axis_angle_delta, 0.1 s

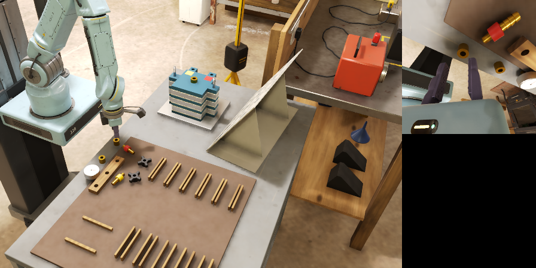R 387 -55 60, 0 0 -100, 70 -71 0, 35. Base. Camera 1027 -869 962, -28 69 -66, 91 40 4

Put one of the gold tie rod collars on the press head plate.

position: 0.0 -0.1 -0.9; rotation: -0.05 0.08 1.00 0.1
base: 0.0 0.0 0.0
